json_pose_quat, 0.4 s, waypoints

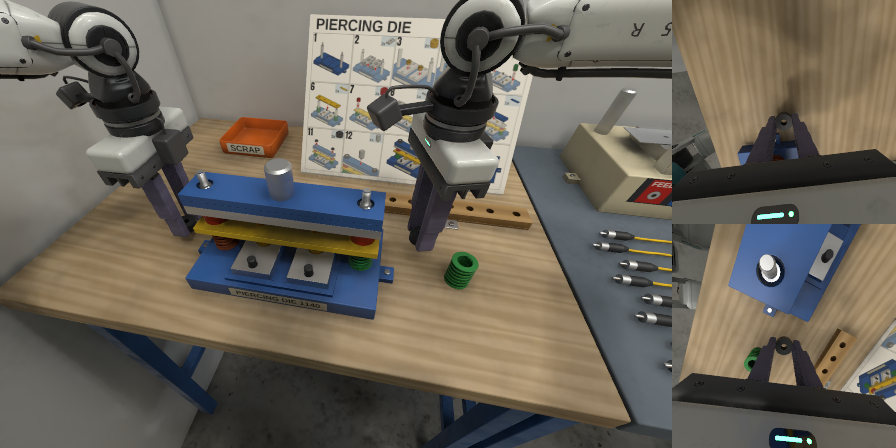R 441 -150 53, 0 0 -100, 100 5 0, 31. L 508 225 34, -1 0 -100, 98 -22 -1, 29. Base. Head -3 45. Camera 152 -5 366, 71 -4 -70, -6 -100 0
{"right": {"position": [0.441, -0.150, 0.053], "rotation": [0.001, 0.689, 0.725, -0.001], "gripper": 0.031}, "left": {"position": [0.508, 0.225, 0.034], "rotation": [0.003, -0.780, -0.626, 0.001], "gripper": 0.029}, "base": [0.000, 0.000, 0.000], "head": [-0.059, 0.780]}

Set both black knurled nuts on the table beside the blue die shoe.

{"right": {"position": [0.440, -0.150, 0.017], "rotation": [-0.002, 0.788, 0.616, 0.001], "gripper": 0.071}, "left": {"position": [0.508, 0.225, 0.015], "rotation": [0.002, -0.788, -0.616, 0.002], "gripper": 0.069}}
